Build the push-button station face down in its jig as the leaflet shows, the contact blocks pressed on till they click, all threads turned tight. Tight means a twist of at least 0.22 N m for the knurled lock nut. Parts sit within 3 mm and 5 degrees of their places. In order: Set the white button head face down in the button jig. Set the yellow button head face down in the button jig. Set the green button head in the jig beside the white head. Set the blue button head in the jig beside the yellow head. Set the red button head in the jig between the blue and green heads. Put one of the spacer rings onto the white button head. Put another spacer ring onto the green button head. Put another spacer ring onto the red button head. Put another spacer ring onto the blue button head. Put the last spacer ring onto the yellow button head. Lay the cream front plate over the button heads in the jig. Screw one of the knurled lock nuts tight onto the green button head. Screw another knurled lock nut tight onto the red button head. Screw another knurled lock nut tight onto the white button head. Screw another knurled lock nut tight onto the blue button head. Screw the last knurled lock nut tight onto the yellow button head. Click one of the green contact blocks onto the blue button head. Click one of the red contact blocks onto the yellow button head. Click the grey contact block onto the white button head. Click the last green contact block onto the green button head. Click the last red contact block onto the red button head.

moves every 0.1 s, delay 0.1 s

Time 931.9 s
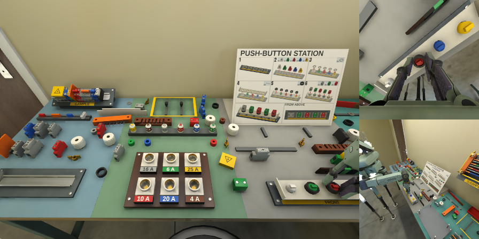C543 R608603300500600500570500429030e584545213

R501501499500561500500e501504499
R501501499500561500500e500501499
R501501499500562500500e501504499
R500501499500561500500e499499499
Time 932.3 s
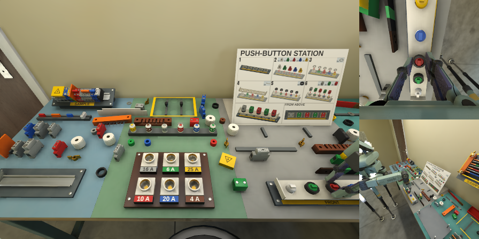C543 R608604300500600500491500400030e584546212

R500501499500560500500e499499499
R500501499500561500500e500501499
R499501499500561501500
R499501499500557501500
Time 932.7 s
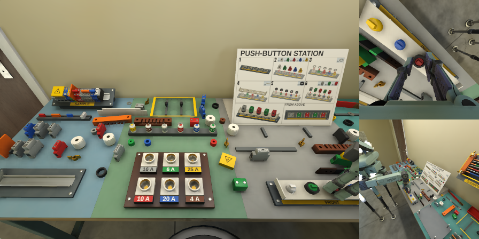C543 R608604299500600500425501434030e583546212

R499501500500537500500
R500501500499515500500
hold
hold
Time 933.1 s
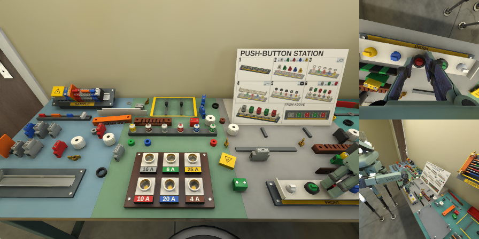C543 R608604299500600500402500482030e582541212

R500501501500475500510e506514500
R499501502500450500505
R499501502500437500500
R500500501500437500500
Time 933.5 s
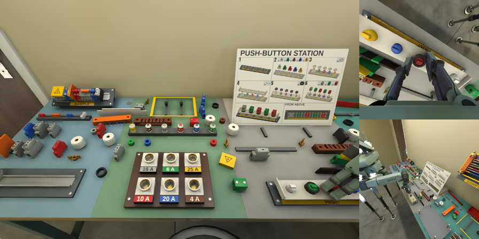C543 R607604299500600500419500442035e583546212

R500500500500438500500
R500500500501438500500
R500500500501437500500
R500500500500436500500
